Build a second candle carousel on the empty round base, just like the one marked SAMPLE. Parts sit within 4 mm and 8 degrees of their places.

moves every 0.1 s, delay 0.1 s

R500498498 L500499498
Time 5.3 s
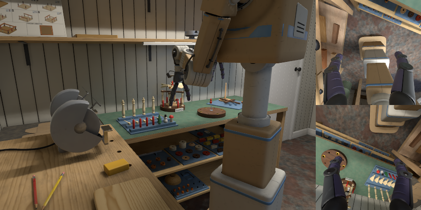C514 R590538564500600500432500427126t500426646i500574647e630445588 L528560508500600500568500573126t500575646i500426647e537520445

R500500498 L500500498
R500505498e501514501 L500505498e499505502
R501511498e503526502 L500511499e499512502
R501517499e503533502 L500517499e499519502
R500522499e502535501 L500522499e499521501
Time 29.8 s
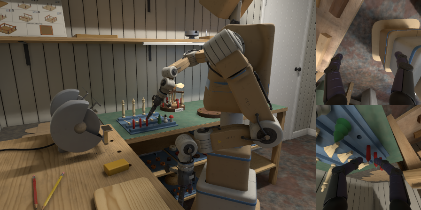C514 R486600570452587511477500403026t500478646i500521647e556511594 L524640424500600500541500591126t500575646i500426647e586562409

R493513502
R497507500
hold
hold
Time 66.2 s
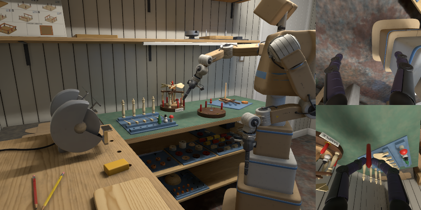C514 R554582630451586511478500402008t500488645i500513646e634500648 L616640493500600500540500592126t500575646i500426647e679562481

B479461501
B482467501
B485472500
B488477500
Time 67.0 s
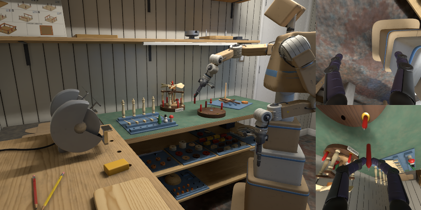C514 R574582645451587511478500402008t500488645i500513646e652500661 L635640509500600500540500592126t500575646i500426647e697562495

hold
hold
hold
hold
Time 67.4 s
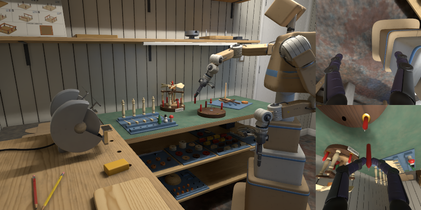C514 R574582645451587511478500402008t500488645i500513646e652500661 L635640509500600500540500592126t500575646i500426647e697562495

R508497497
R516495493
R528495488
R537496483
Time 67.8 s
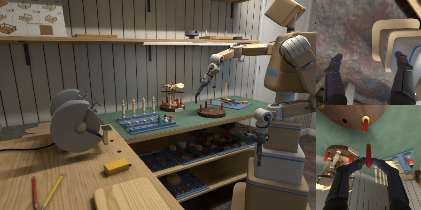C514 R578581643451586512478501402008t500488645i500513646e654498665 L635640509500600500540500592126t500575646i500426647e697562495

R543503480499500500500
R544511479e505506507
R545519480498500499500e504511505
R544522482e502513504
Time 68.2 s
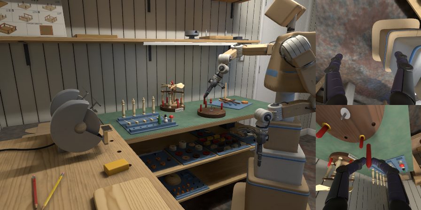C514 R594584635450586511478499402008t500488645i500513646e656500669 L636640509500600500540500592126t500575646i500426647e697561495

R542524487
R537523491499501500500
R529519495
R519512497
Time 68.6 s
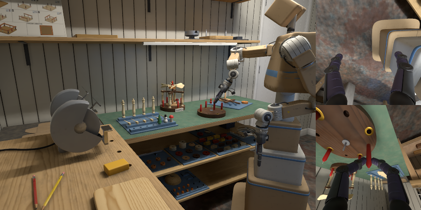C514 R610593630451586509477498403008t500488645i500513646e657507670 L635640509500600500540500592126t500575646i500426647e697562495

R510505498
R504501499
hold
hold
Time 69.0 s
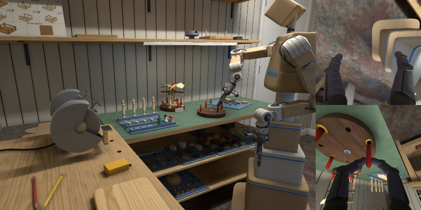C514 R614596630451587509477498403008t500488645i500513646e658509670 L635640509500600500540500592126t500575646i500426647e697562495

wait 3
R500502499t500518492i500473486
R500504498t500521489i500468481
R500504498t500521489i500467481
R501502499t500521489
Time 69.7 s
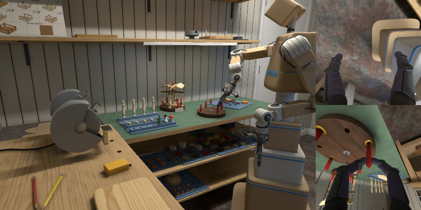C514 R613598629451587509477498403007t500489645i500513646e658510670 L635640509500600500540500592126t500575646i500426647e697562495

R501502500
R501503500
R501503500
R501502500
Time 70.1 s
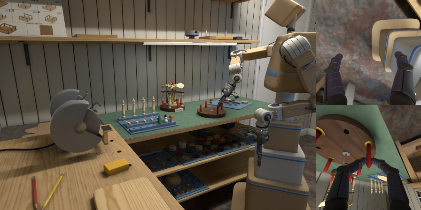C514 R613599629451587509477498403007t500489645i500513646e658511670 L635640509500600500540500592126t500575646i500426647e697562495

R501501500
hold
hold
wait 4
R501502499
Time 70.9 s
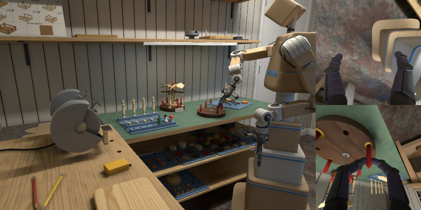C514 R613600629451587509477498403007t500489645i500513646e658512670 L635640509500600500540500592126t500575646i500426647e697562495

R501505499
R501506500
R502505500
R502503500
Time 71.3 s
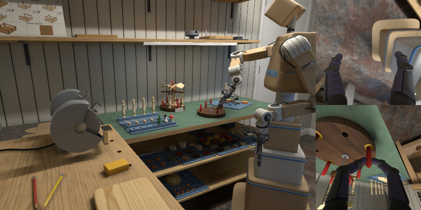C514 R614602629451587509477498403007t500489645i500513646e658514670 L635640509500600500540500592126t500575646i500426647e697562495

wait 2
Rt500511495i500482492
Rt500501500i500499500
Rt500498500i500502500
Rt500496500i500504500
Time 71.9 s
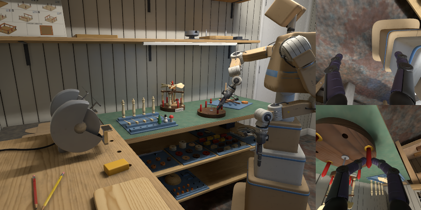C514 R614603629451587509477498403010t500488646i500515647e659514670 L635640509500600500540500592126t500575646i500426647e697562495

Rt500488500i500510500
Rt500474500i500524500
Rt500479500i500519500
Rt500488500
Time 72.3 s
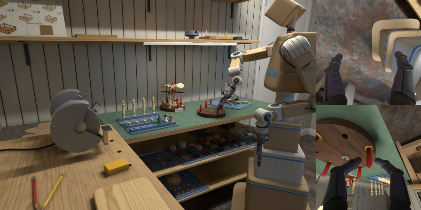C514 R614603629451587509477498403050t500466646i500532647e659514670 L635640509500600500540500592126t500575646i500426647e697562495

Ri500504500
Ri500501500
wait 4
R500495500
R500489500
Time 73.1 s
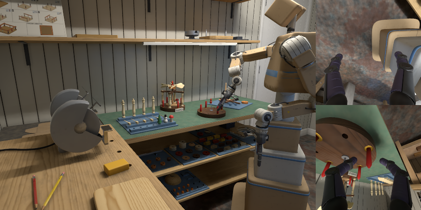C514 R614602629451587509477498403056t500464646i500536647e659514670 L635640509500600500540500592126t500575646i500426647e697562495

R501480504501501500500
R503472509500503499500e499478504
R505468519499507499500e504474510
R509470532499511499500e511475517
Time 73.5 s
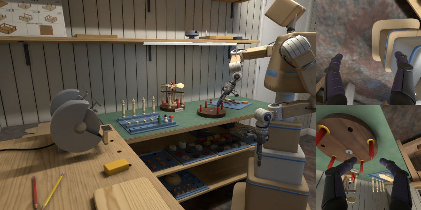C514 R614593633452587511473497404056t500464646i500536647e659506672 L635640509500600500540500592126t500575646i500426647e697562495

R512475543499514498500
R514483549499516498500
R515490551499516498500
R516495551498517498500
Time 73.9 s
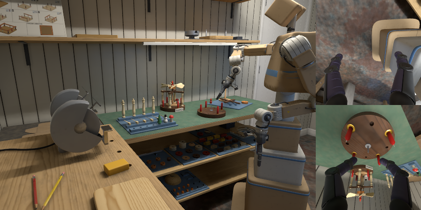C514 R620585652457588519453496412056t500464646i500536647e668500683 L635640509500600500540500592126t500575646i500426647e697562495

R517498551498518498500
R518500550498518498500e530496522
R519501549498518498500e530497520
R521502547498518499500e531499517
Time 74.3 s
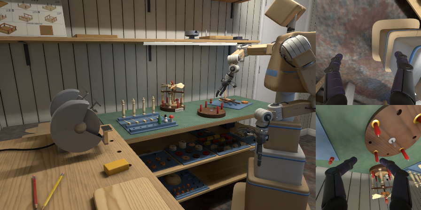C514 R627586674465590526433495426056t500464646i500536647e682498693 L636640509500600500540500592126t500575646i500426647e697562495

R524503546497519499500e532499515
R526503545497519499500e533501515
R529504544497519499500e534503512
R531504541498518499500e532503510
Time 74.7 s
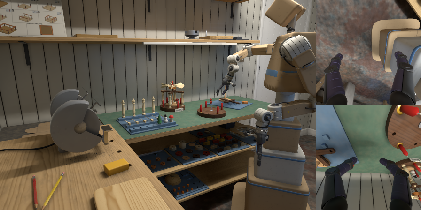C514 R638588693474592530415493447056t500464646i500536647e696499699 L636640509500600500540500592126t500575646i500426647e697562495

R533505539498518500500e533502508
R536506538498518500500
R537507536498517500500
R539508536498517500500
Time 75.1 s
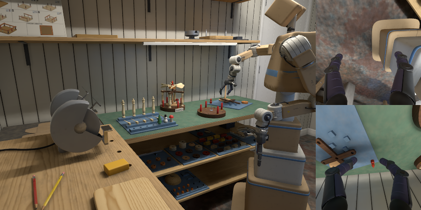C514 R653591709482593532405492470056t500464646i500536647e710500702 L636640509500600500540500592126t500575646i500426647e697562495

R538509536498516500500
R536510537498515501500
R532511537498513501500
R527510536499511500500
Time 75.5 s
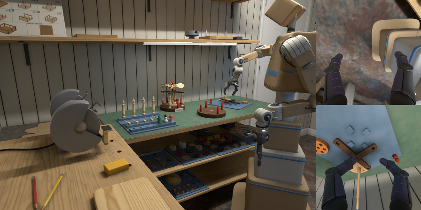C514 R668596725488594532401490492056t500464646i500536647e723502702 L636640509500600500540500592126t500575646i500426647e697562495

R521509531499507500500
R513507523
R507504514
R503501506501501500500
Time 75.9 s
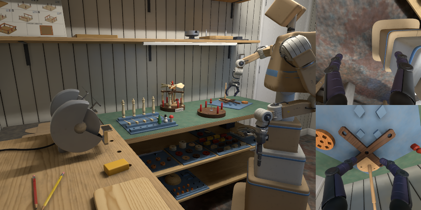C514 R674600735490594531401490498056t500464646i500536647e725503701 L635640509500600500540500592126t500575646i500426647e697562495

R501499500
hold
hold
hold
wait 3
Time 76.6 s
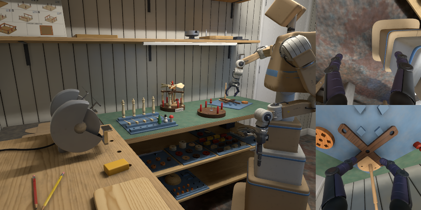C514 R674600736490594532400490499056t500464646i500536647e725503701 L636640509500600500540500592126t500575646i500426647e697562495

hold
R500498498
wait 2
R501498498
hold
R501499499
R500506501
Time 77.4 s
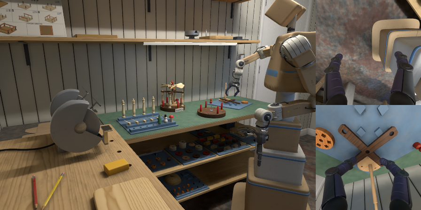C514 R674600735490594532400490499056t500464646i500536647e725503701 L636640509500600500540500592126t500575646i500426647e697562495

R500514503
R499521505e488507500
R499524506500499501500e485508500
R499523505
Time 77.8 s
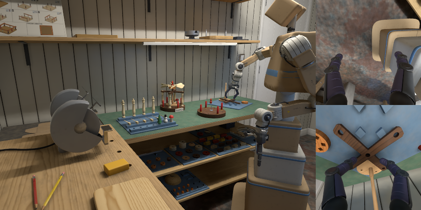C514 R674608738490594531400490499056t500464646i500536647e720506701 L636640509500600500540500592126t500575646i500426647e697562495

R500518503
R500509500
hold
hold
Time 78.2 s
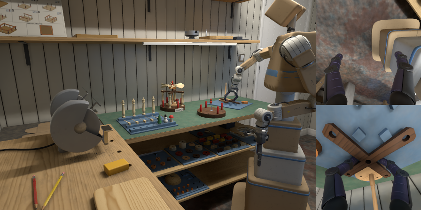C514 R673614739490594531401490498056t500464646i500536647e717508701 L636640509500600500540500592126t500575646i500426647e697562495

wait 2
R500498500t500505500i500495500
R500499500
Rt500505500i500495500
Rt500505500i500495500
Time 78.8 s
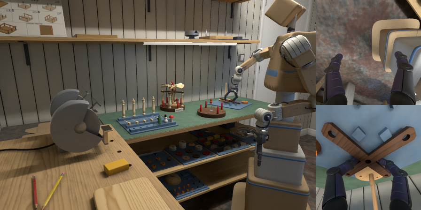C514 R673614739490594532401490498047t500468646i500532647e717508701 L636640509500600500540500592126t500575646i500426647e697562495

Rt500505500i500495500
Rt500505500i500495500
Rt500501500i500499500
Rt500508498i500487497
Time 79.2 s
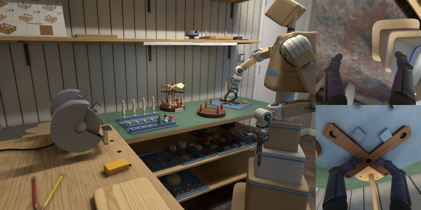C514 R673614739490594532401490498041t500472646i500529647e717508701 L636640509500600500540500592126t500575646i500426647e697562495

R501497499t500516495i500475492
R501492499t500522492i500467487
R500485499
R500480499t500523492i500468487
R500479499
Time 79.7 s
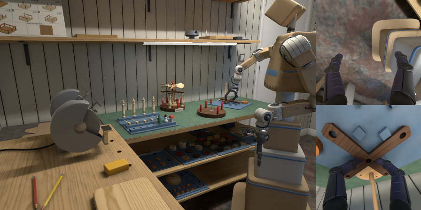C514 R673610739489594532401489498036t500474646i500526646e719506701 L636640509500600500540500592126t500575646i500426647e697562495

R501486499
hold
hold
hold
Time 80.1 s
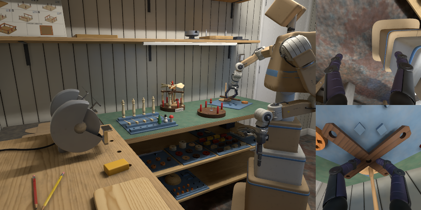C514 R674606739490594532401490498036t500474646i500527646e721505701 L636640509500600500540500592126t500575646i500426647e697562495

R499498492
R499498483
R499500474498500500500
R499502467495500500500
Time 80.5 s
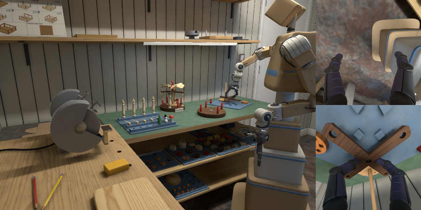C514 R673607733489595531401489499036t500474646i500527646e722505701 L635640509500600500540500592126t500575646i500426647e697562495

R500505464493500500500
R501506464493500501500
R501506471
R500503480498500500500
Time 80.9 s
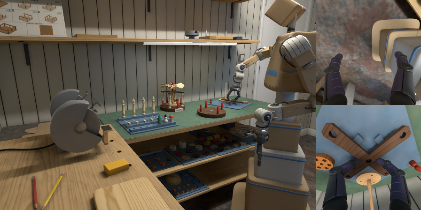C514 R673610720489597523401488500036t500474646i500527646e722506701 L636640509500600500540500592126t500575646i500426647e697562495

R499501489t500519493i500471489
Rt500513496i500481494
Rt500510498i500485496
R501498499t500508498
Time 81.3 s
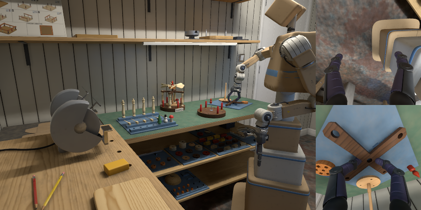C514 R672610717489597522401489500027t500478645i500522645e722506701 L635640509500600500540500592126t500575646i500426647e697562495

Rt500507498i500489497
Rt500507499i500492498
Rt500498503i500504504
Rt500498503i500504504
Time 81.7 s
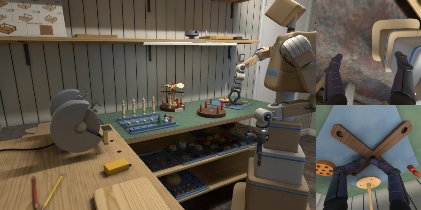C514 R672610717489597522401489500006t500487643i500510643e722506701 L636640509500600500540500592126t500575646i500426647e697562495

Rt500499503i500503504
Rt500503501i500498502
Rt500505500
Rt500505500i500495500
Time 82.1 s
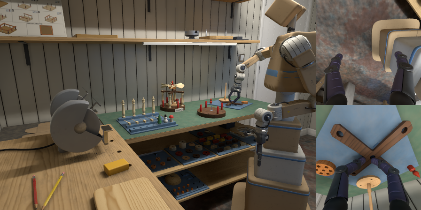C514 R672610717489597522401489500009t500487646i500513647e722506701 L636640509500600500540500592126t500575646i500426647e697562495

Rt500505500i500494500
Rt500505500i500494500
Rt500505500i500494500
Rt500506497i500491496
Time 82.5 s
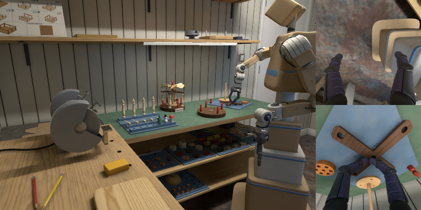C514 R672610717489597522401489499000t500491647i500508647e722506701 L636640509500600500540500592126t500575646i500426647e697562495

Rt500508496i500489494
Rt500501497i500497496
Rt500491500i500509499
Rt500486501i500515501
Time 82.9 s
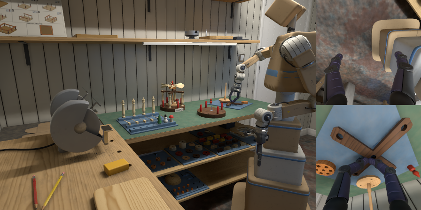C514 R672610717489597522401489500000t500491645i500507645e722506701 L635640509500600500540500592126t500575646i500426647e697562495

hold
hold
hold
hold
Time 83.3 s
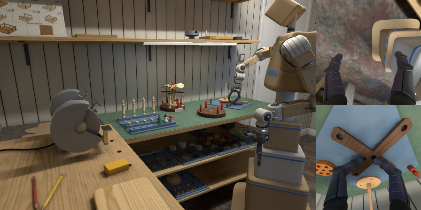C514 R672610717489597522401489499025t500479646i500520647e722506701 L636640509500600500540500592126t500575646i500426647e697562495

R501496500
R504491502
R507485506500498500500
R510479512502491499500
R511474519503483499500
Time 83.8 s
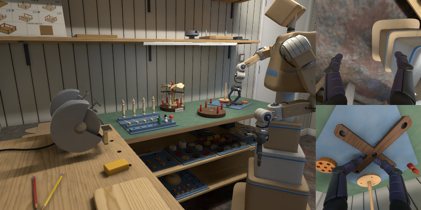C514 R674607719489597522401489497025t500479646i500520647e726504701 L635640509500600500540500592126t500575646i500426647e697562495

R511474526504474498500
R511477530506468498500
R509481532507466499500
R508483533507465499500
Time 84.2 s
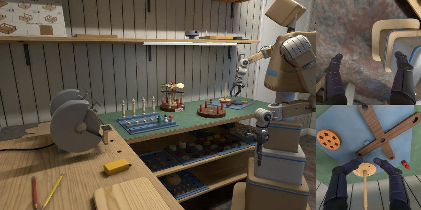C514 R678597731482596523409493459025t500479646i500520647e736501699 L636640509500600500540500592126t500575646i500426647e697562495

R505485534507465500500
R503488536507465501500
R500493539506469502500
R497497538505476501500
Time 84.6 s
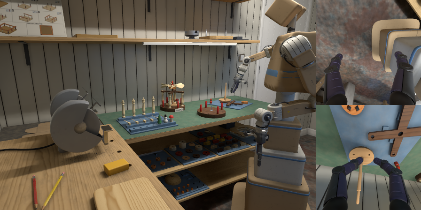C514 R680592745471594520439498421025t500479646i500520647e736501699 L636640509500600500540500592126t500575646i500426647e697562495

R497498530503486501500
R497499521
R499498509
R500498502
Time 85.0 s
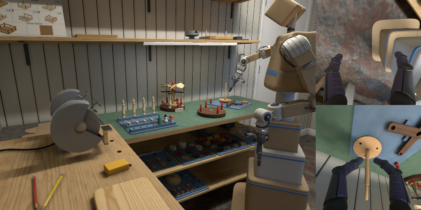C514 R679592757466593517454499411025t500479646i500520647e727503701 L635640509500600500540500592126t500575646i500426647e697562496

hold
hold
hold
hold
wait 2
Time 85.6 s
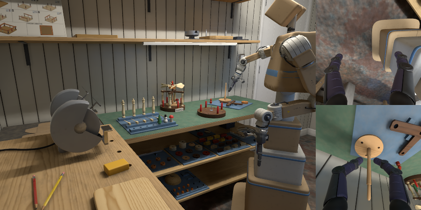C514 R679592757467593517453499412025t500479646i500520647e727503701 L636640509500600500540500592126t500575646i500426647e697562495

hold
R496500500
R490502502
R484504504
R483505506
R485505505501500499500
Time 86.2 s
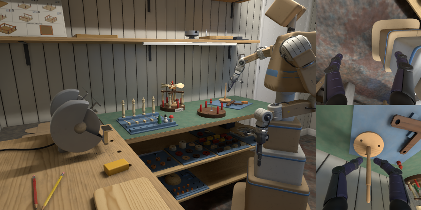C514 R674594759466593517453499412025t500479646i500520647e719505702 L635640509500600500540500592126t500575646i500426647e697562495

R489503504
R494500502
hold
hold
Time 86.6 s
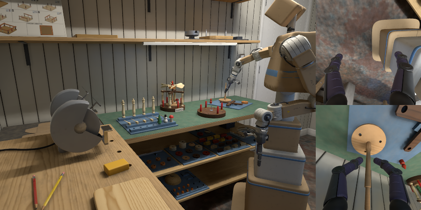C514 R670596761467593518453500412025t500479646i500520647e714507701 L635640509500600500540500592126t500575646i500426647e697562495

hold
hold
Rt500506500i500495500
hold
Rt500506500i500495500
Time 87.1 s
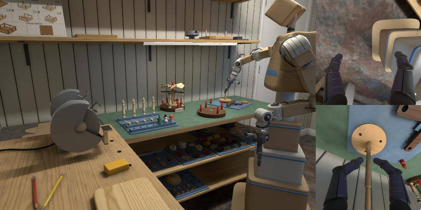C514 R670596761467593518453500412018t500483646i500518647e714507701 L636640509500600500540500592126t500575646i500426647e697562495

Rt500506500i500494500
Rt500506500i500495500
Rt500506500i500494500
Rt500502499i500498499
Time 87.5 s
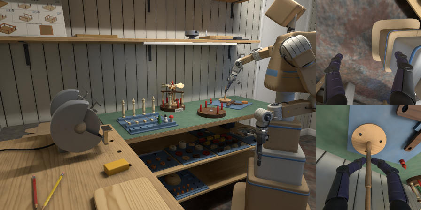C514 R670596761467593518453500412008t500488647i500513648e714507701 L636640509500600500540500592126t500575646i500426647e697562495

Rt500508496i500489495
Rt500514493i500480490
Rt500518491i500474486
Ri500475487
hold
